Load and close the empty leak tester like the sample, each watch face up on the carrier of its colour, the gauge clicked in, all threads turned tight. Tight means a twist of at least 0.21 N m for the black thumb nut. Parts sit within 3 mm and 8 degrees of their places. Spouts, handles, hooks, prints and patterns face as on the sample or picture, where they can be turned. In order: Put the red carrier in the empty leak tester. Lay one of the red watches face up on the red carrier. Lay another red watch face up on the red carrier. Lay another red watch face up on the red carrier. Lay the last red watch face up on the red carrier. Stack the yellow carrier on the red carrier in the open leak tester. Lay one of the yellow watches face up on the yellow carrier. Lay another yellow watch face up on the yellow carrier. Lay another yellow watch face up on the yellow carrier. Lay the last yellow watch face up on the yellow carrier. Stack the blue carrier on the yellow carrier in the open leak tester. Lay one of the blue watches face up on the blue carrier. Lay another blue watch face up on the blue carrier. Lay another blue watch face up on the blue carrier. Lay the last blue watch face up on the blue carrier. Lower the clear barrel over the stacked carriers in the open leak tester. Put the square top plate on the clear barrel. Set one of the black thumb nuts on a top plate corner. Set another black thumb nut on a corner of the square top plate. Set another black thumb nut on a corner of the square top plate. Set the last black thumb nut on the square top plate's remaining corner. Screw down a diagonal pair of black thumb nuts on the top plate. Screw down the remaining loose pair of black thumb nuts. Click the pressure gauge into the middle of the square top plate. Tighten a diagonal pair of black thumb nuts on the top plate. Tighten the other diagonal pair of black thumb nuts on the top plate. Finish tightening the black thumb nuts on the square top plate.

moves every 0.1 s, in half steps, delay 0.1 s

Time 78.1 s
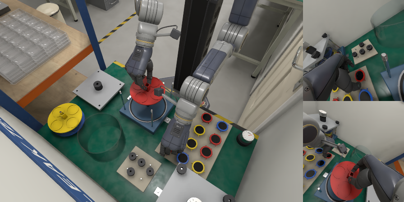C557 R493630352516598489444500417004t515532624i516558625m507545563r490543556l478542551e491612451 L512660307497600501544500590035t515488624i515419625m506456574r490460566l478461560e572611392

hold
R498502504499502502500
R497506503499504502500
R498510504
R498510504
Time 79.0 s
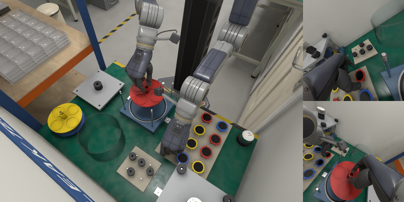C557 R492634352515598489442500418004t515532624i516558625m507545563r490543556l478542551e491612453 L512660307497600501544500590035t515488624i515419625m506456574r490460566l478461560e573611392

R501504503
hold
hold
hold
R501510503
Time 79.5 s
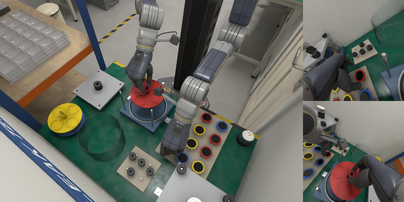C557 R492635352515598489442500418004t516532624i517558626m507545563r490543556l478542551e491612453 L512660307497600501544500590035t515488624i515419625m506456574r490460566l478461560e573611392

R501524503
R501536503
R501544503
R501546503
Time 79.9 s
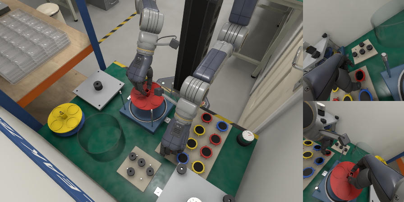C557 R492640352515598489442500418004t516532624i517559626m507545563r490543556l478542551e491613455 L512660307497600501544500590035t515488624i515419625m506456574r490460566l478461560e573611392

R501544503
R501544503
R501544503
R499538502
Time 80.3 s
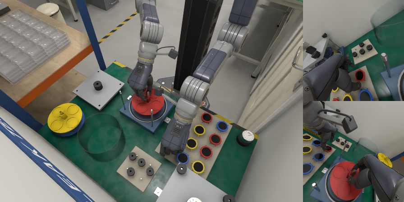C557 R492650352515598489442500418004t516532624i517559626m507545563r490543556l478542551e491613457 L512660307497600501544500590035t515488624i515419625m506456574r490460566l478461560e573611392

R499528502
R501520503
R501512503
R501506503
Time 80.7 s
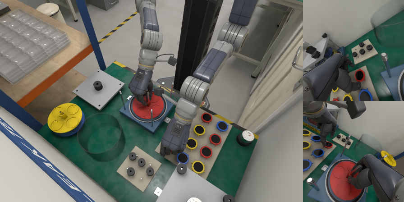C557 R492657352515598489442500418004t516532624i517559626m507545563r490543556l478542551e491613458 L512660307497600501544500590035t515488624i515419625m506456574r490460566l478461560e573611392

hold
hold
Rt501509498i501491497 L499510502t500496500i500503500
Rt500499500i500499500 L499518502t501489499i501510499m500500498r500500498l501500498
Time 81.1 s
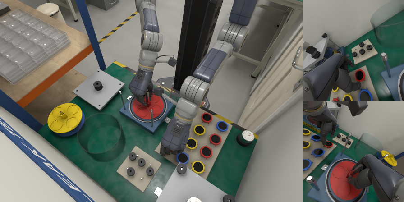C557 R492658352515598489442499418004t516532624i517559626m507545563r490543556l478542551e491613458 L512660307497600501544500590035t515488624i515419625m506456574r490460566l478461560e573611392

Rt500498500i500501500 L500522504t500495500i500505500m500500499r499500500l501500500
Rt500498500i500503500 L500524504t500502500i500498500m500500501
Rt500497500i500504500 L501522503r500500501l500500501
Rt500493500i499510500m500500502r500499502l500499501 L502516501m500500501
